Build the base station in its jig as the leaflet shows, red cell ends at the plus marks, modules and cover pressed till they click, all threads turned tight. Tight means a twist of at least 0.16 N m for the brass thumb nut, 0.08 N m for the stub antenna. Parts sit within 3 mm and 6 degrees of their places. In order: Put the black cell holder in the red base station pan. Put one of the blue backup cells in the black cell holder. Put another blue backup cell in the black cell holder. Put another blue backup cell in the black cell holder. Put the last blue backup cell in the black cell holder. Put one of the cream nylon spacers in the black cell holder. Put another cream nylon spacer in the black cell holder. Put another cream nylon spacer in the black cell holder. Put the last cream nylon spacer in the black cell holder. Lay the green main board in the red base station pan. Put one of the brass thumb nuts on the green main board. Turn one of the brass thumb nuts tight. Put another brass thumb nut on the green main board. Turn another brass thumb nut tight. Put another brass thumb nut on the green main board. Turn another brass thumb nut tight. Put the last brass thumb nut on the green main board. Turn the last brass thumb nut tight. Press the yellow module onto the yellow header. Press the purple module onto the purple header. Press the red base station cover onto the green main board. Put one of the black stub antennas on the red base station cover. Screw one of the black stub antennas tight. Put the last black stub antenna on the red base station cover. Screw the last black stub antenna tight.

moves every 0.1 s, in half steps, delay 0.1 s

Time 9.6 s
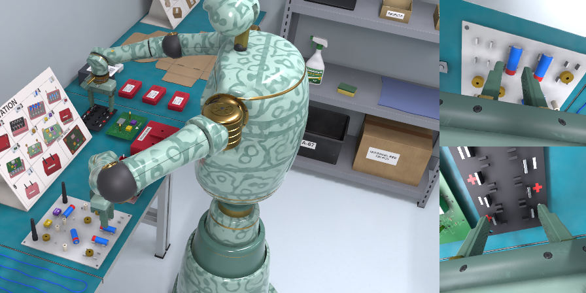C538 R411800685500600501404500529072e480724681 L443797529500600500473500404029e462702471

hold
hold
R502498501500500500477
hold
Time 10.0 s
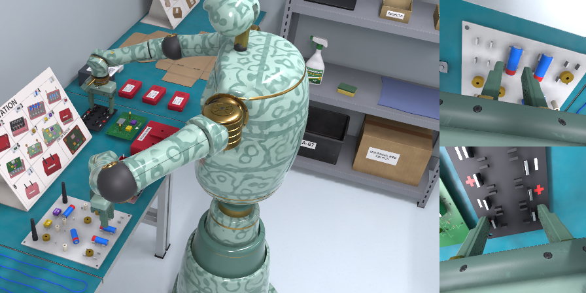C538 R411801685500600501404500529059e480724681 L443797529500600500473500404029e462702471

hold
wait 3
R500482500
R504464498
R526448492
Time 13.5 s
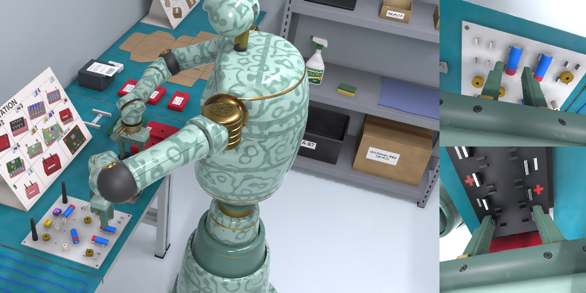C538 R451793601499600501404499528059e478733668 L443797529500600500473500404029e462702470

R500512500
R500516500
R502512501
hold
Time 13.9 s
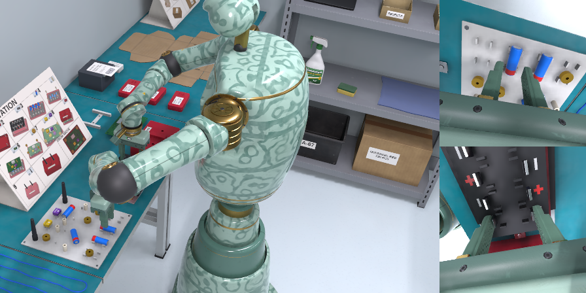C538 R451796601499600501404499528059e478735667 L443797529500600500473500404029e462702470

hold
hold
R500514500
R500528500
R503532500
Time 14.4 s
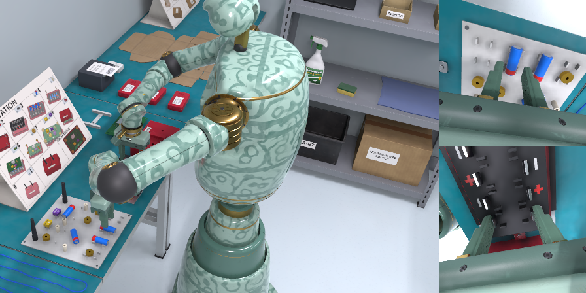C538 R451797601499600501404499528059e479735667 L443797529500600500473500404029e462702470

R501526498
R500514500
R502504501500500500511
hold
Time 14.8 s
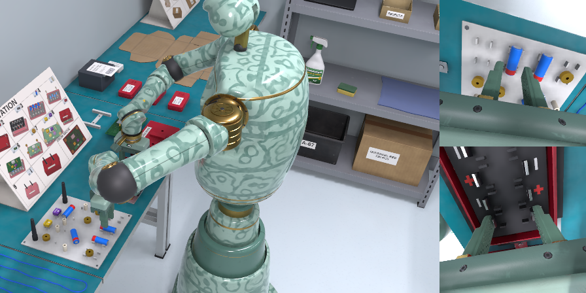C538 R451803601499600502404499528059e480738666 L443797529500600500473500404029e462702470

R500500500
hold
hold
hold
R500484500 L503516500500504500500
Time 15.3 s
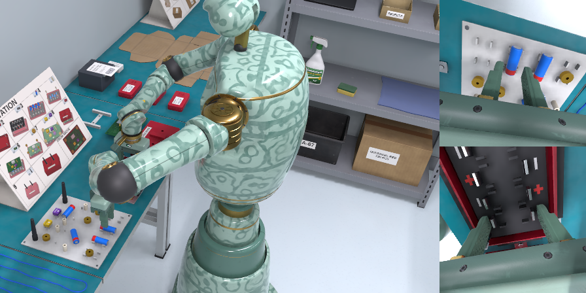C538 R451803601500600501404499528070e480738666 L443797529500600500473500404029e462702470

R499464504500496500500 L506530499500508500500
R494446523500484500500 L504532498
R487436545500470500494 L503526500
R479444574500450500500 L503514500
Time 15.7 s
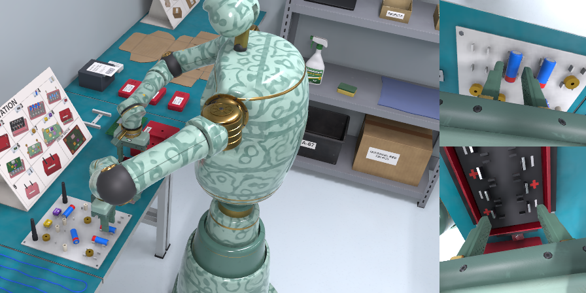C538 R450796603499600501403499523070e479734669 L443802528500600500469500405029e461705472

R473460599500434500490 L502504501500502500480
R470478609500426500500 L500500500
R468492610500426500496 L503500500500500500500
R467496614502422501500
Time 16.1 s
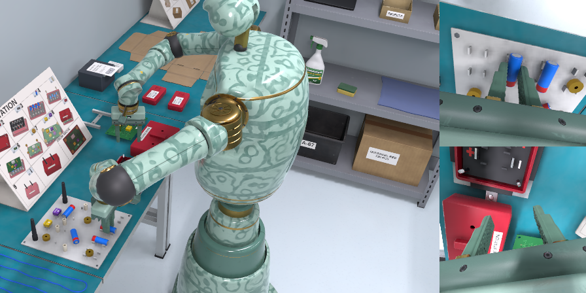C538 R444787626499600501405500470056e483719688 L444804528500600500468500405017e461706472

R469496611502424501496
R469500608502426501500
R471502602502430501500
R473506596502434501500
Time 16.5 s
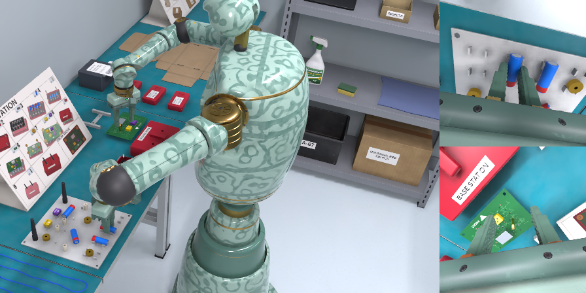C538 R437787650499600501436501423052e489712698 L444804528500600500469500405017e461706472

R476512584502442501496
R483520557502460501500
R492522531500478500500
R498516513
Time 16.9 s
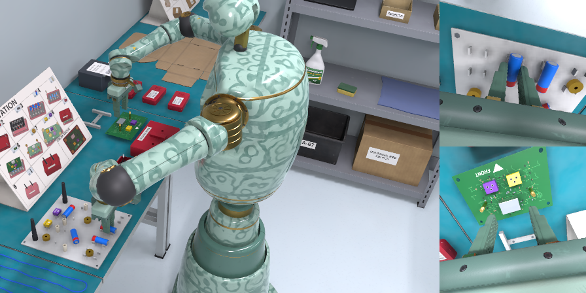C538 R433789665499600501467501406048e491711700 L444804528500600500469500405017e461706472

R500508503502498501500
hold
R501500498
hold
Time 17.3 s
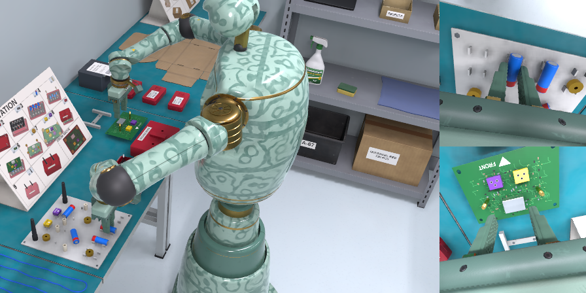C538 R432792667499600502471501404048e491712700 L444804528500600500469500405017e461706472

hold
L502480501
L501460506
L502442528
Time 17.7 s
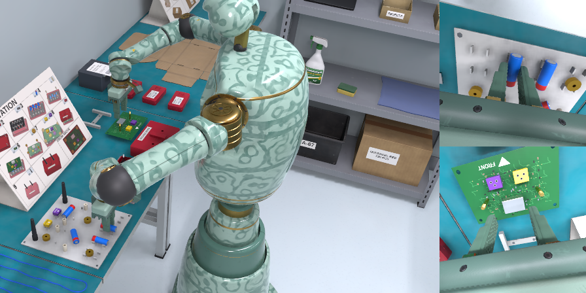C538 R432792667499600502471501404048e491712700 L444800529500600500469500405017e461704471

L503434557e472464529
L505452590
L504480614500498500500
L504498624
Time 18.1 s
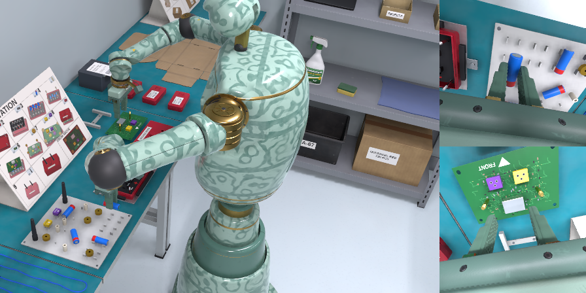C538 R432792667499600502471501404048e491712700 L444790544500600500469500405017e455699478

L504506624
L507512613
L506516598503498500500
L504522570
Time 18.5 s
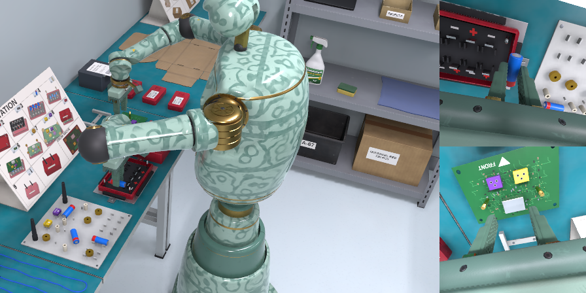C538 R432792667499600502471501404048e491712700 L445793572500600499470500405017e443703508

L501524540
L500518517
L500510503
L501504498500500500500
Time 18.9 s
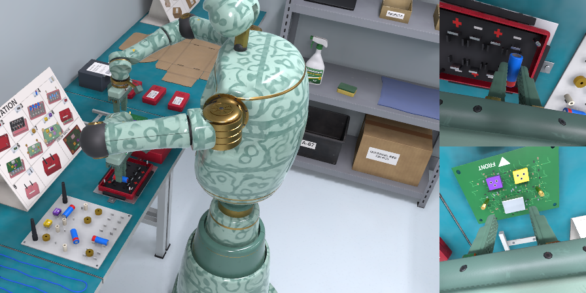C538 R432792667499600502471501404048e491712700 L445797578500600500470500404017e443707513

L501500498
hold
hold
L499506502
L496514505499502502500
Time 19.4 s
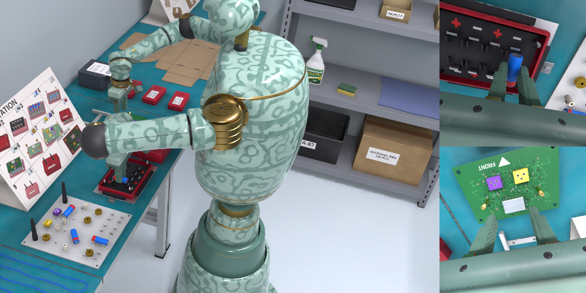C538 R432792667499600502471501404048e491712700 L445797578500600500470500404017e443707513

L498514503
L499510502
L500510500
L500514500
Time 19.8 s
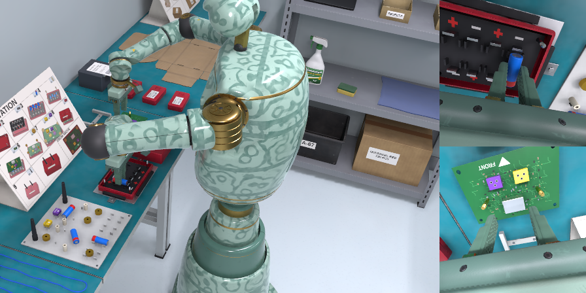C538 R432792667499600502471501404048e491712700 L445800578500600500470499405017e443709515

L500514500
R500500500 L500512500
L500508500
hold
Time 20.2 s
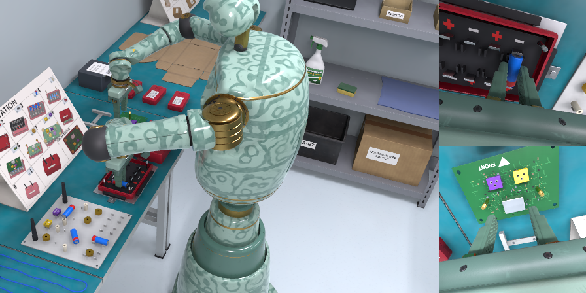C538 R432792667499600502471501404048e491712700 L445802578500600500470499405017e443711516

hold
L500496500
L500484500
L500474500
L500474500
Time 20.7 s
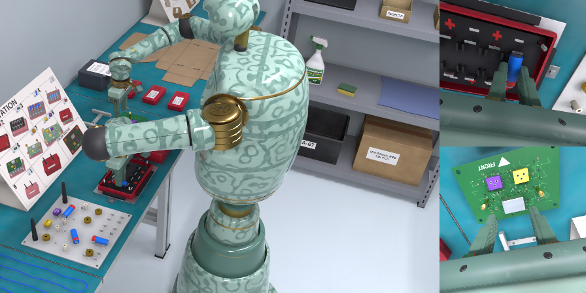C538 R432792667499600502471501404048e491712700 L445800579500600500470500405017e443709515

L500484500
L500494500
hold
hold
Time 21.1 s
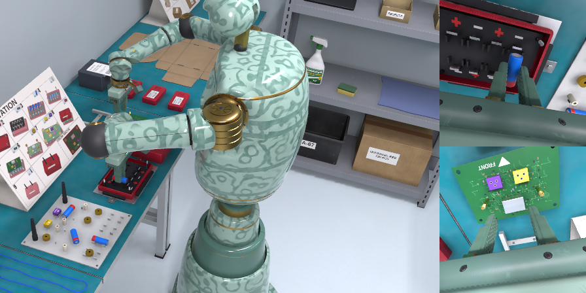C538 R432792667499600502471501404048e491712700 L445798579500600500470500405017e443707515

L500504500
L498508499
L500510500
L500510500
L500510500
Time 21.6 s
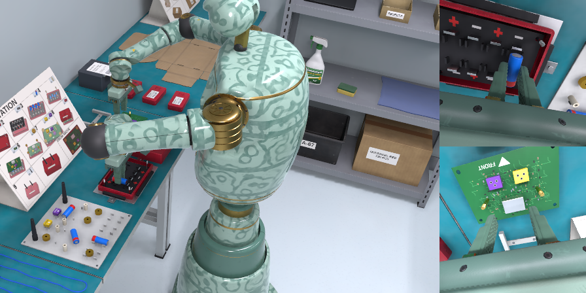C538 R432792667499600502471501404048e491712700 L445799579500600500470499405017e443709515

L500512500
L498516499500500500500
L497516500
hold
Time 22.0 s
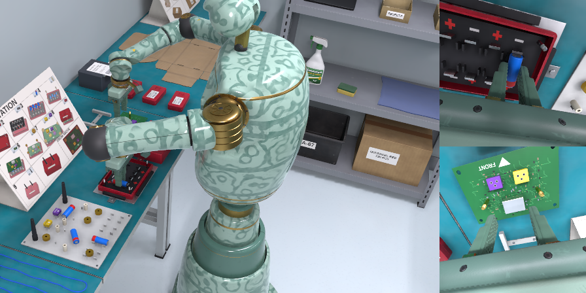C538 R432792667499600502471501404048e491712700 L445802578500600500470500405017e443711515

L497506500
hold
hold
L497496500
L497484500
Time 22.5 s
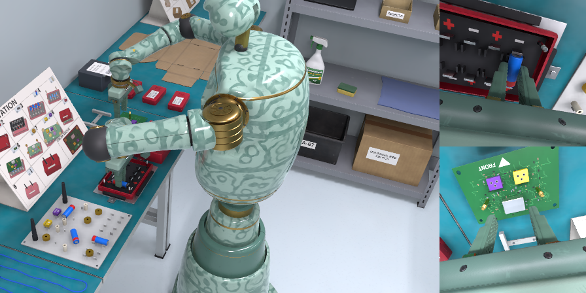C538 R432792667499600502471501404048e491712700 L445802578500600499470500405017e443711515

L497474500
L500472500
L503484500
hold
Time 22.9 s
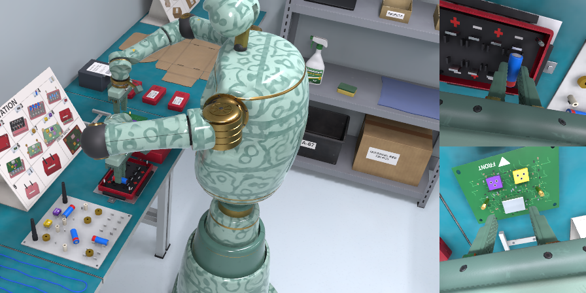C538 R432792667499600502471501404048e491712700 L445798579500600500470500405017e443708515

hold
L500504500
L501510498
L501510498
L500508500
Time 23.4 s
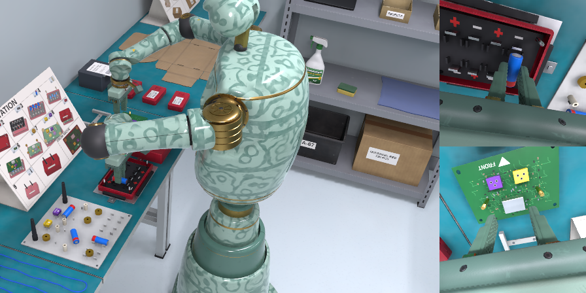C538 R432792667499600502471501404048e491712700 L445799578500600499470499405017e443709515

L502510501
L502514501
L500514500
L498512499
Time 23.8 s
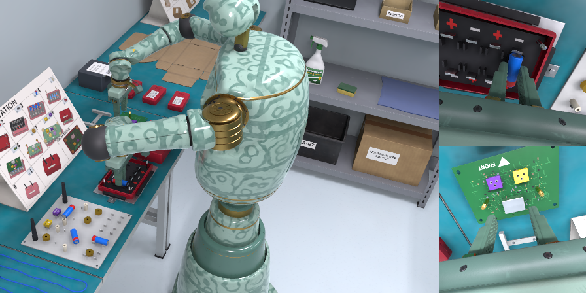C538 R432792667499600502471501404048e491712700 L445801579500600499470500405017e443710515

L498508499
hold
hold
L500496500
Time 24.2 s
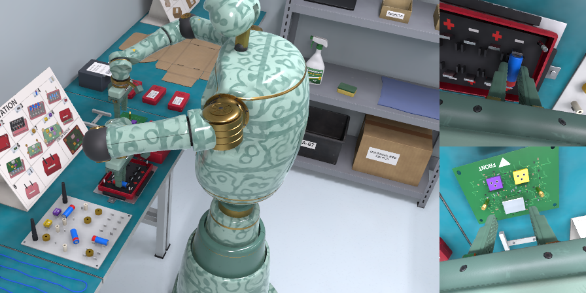C538 R432792667499600502471501404048e491712700 L445802578500600500470500405017e443711515

L500484500
L500474500
L500474500
L500484500
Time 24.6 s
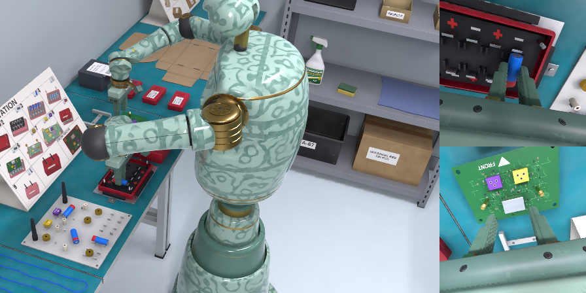C538 R432792667499600502471501404048e491712700 L445799578500600500470500405017e443708515

hold
hold
hold
L500504500
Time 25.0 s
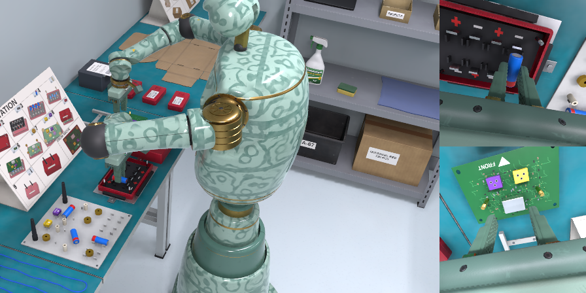C538 R432792667499600502471501404048e491712700 L445798579500600500470500405017e443708515

L498510499
L500510500
L500508500
L500510500
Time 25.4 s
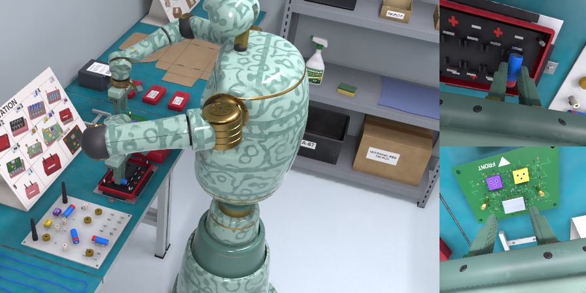C538 R432792667499600502471501404048e491712700 L445800579500600499470500405017e443709515

L500514500
L497516500
L494516501
hold
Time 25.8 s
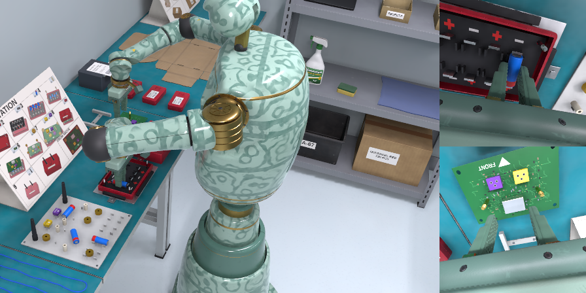C538 R432792667499600502471501404048e491712700 L445802578501600499470500405017e443711515

hold
hold
L496496499
L497484500
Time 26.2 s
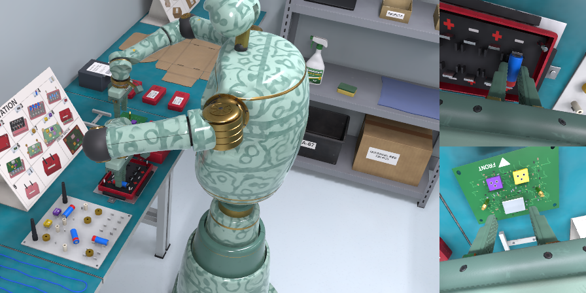C538 R432792667499600502471501404048e491712700 L445802578501600499470500405017e443711515

L497474500
L499474502
L503486500
L503494500
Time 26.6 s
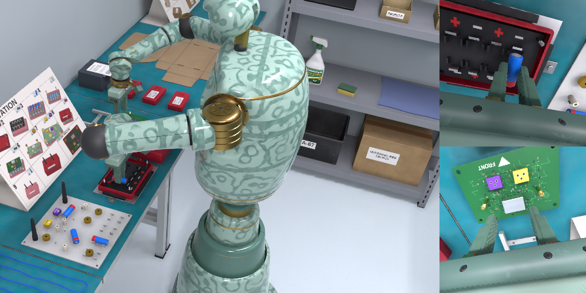C538 R432792667499600502471501404048e491712700 L445798579500600500470500405017e443708515

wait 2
L501500498
L503502500
L503506500
L501508498
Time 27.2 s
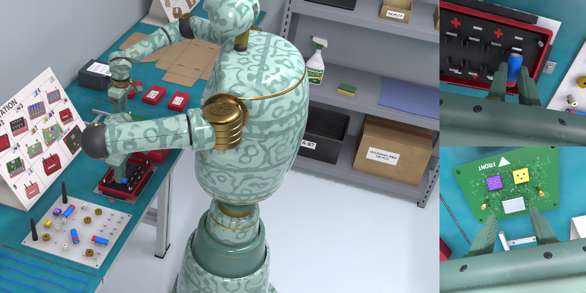C538 R432792667499600502471501404048e491712700 L445798578500600500470500405017e443708515

L500510500
L500512500
L503514500
L503514500
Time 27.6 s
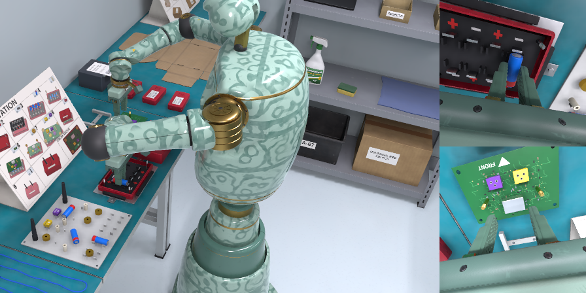C538 R432792667499600502471501404048e491712700 L445801578500600499470499405017e443710515

L500508500
hold
hold
hold
